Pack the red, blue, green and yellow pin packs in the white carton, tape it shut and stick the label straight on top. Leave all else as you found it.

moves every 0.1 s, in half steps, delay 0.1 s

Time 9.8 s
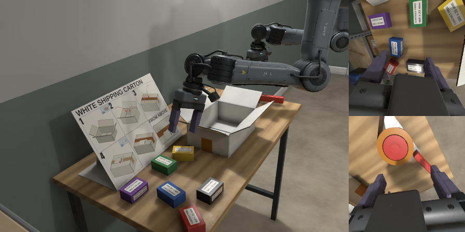C526 R602626614499600500588501547094e693583601 L504620458475593474580535549076e603578471

R569500569501530498500 L503540406492510477500
R569500569500530500500 L508546409494510477500
R570500568500528500500 L511548408497510476500
R555502550501522498500 L511548408497510476500
R523502524 L508548409495510475500
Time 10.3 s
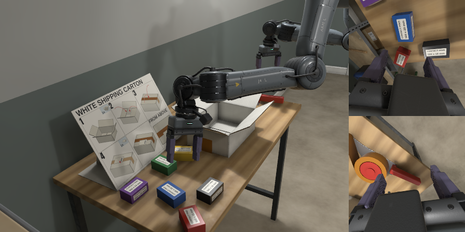C526 R620626631500600499597501524094e703581596 L506631435491595470590520539076e595573462

R502500505 L508550409495510475500
L508548409497510476500
L511536429496508482500
L506516467
hold
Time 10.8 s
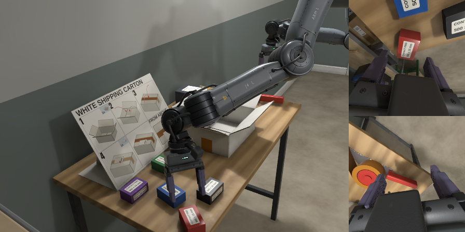C526 R623626634500600500598500520094e704581596 L508643411510594467595501530076e580559450

L501500503500500500500
hold
L498500499
hold
hold
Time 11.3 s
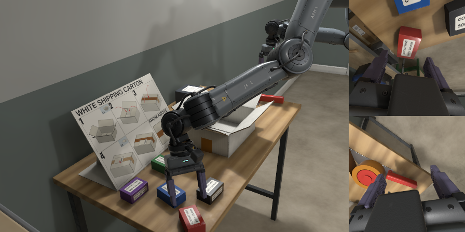C526 R623626634500600500598500520094e704581596 L508644410510594467595500530076e580559450

L503536490
L509570480
L511576476
L507562479500500500466
L503536486
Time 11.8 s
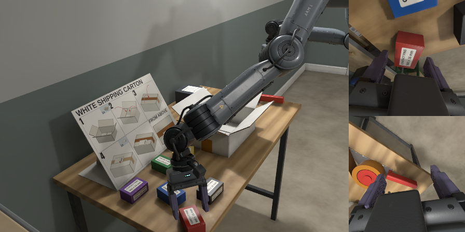C526 R623626634500600500598500520094e704581596 L510657406511594467595500530076e569555455

L501512494
hold
hold
hold
hold
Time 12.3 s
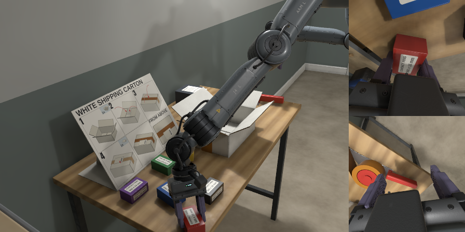C526 R623626634500600500598500520094e704581596 L510660405511594467595500530052e567554456

hold
hold
L497486510494502506500
L497468519490504510500
L501458523488506509500
L497452526487506511500
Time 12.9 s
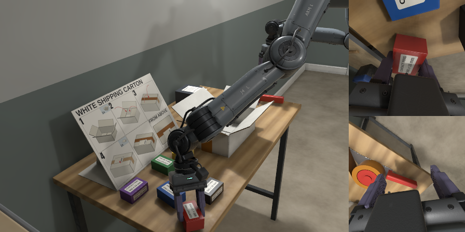C526 R623626634500600500598500520094e704581596 L510655407505592462596506528052e576557451

L496438541485514510500
L503428558485520508500
L506424569483524507500
L507424572481524506500
L504422573481524506500
